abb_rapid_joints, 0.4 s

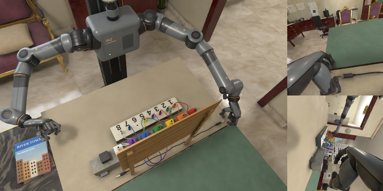R joints -33 76 20 83 -12 65 19, 478 -523 999, 89 15 -42, -2 96 30, 12, tips 17 26 107, 26 66 109, 6 44 75, -13 40 67. L joints 73 54 -83 46 112 -39 22, 773 379 863, 3 -42 -91, -96 -26 9, 13, tips 17 -26 107, 26 -67 109, 6 -44 75, -13 -40 67. Torso joints 597. Base. Camera 931 -297 1896, -44 26 -86, 47 88 3
T_ROB_R: MoveAbsJ [-33.0,75.5,19.5,82.7,-12.4,65.4,19.2], vmax, fine, tool0;
T_ROB_R: g_MoveTo 12.4;
T_ROB_R: Set_thumb [17.4,26.2,107.4];
T_ROB_R: Set_index [25.7,66.2,108.8];
T_ROB_R: Set_middle [5.6,43.9,75.1];
T_ROB_R: Set_ring [-13.1,40.4,67.1];
T_ROB_L: MoveAbsJ [72.6,54.5,-82.5,45.9,111.8,-38.5,21.9], vmax, fine, tool0;
T_ROB_L: g_MoveTo 13.1;
T_ROB_L: Set_thumb [16.9,-25.7,107.3];
T_ROB_L: Set_index [25.8,-67.1,108.7];
T_ROB_L: Set_middle [5.6,-43.7,75.0];
T_ROB_L: Set_ring [-13.1,-40.0,66.8];
Set_torso [597.0];
Set_base [0.0,0.0,0.0];

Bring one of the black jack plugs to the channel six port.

T_ROB_R: g_MoveTo 12.6;
T_ROB_R: Set_thumb [17.6,25.8,108.1];
T_ROB_R: Set_index [25.8,66.2,108.8];
T_ROB_R: Set_middle [5.6,43.9,75.2];
T_ROB_R: Set_ring [-13.2,40.4,67.2];
T_ROB_L: MoveAbsJ [72.9,55.8,-86.5,53.4,107.7,-33.9,30.4], vmax, fine, tool0;
T_ROB_L: g_MoveTo 13.8;
T_ROB_L: Set_thumb [16.9,-25.7,107.2];
T_ROB_L: Set_index [25.6,-67.6,109.1];
T_ROB_L: Set_middle [5.6,-43.7,75.1];
T_ROB_L: Set_ring [-13.3,-39.8,66.6];
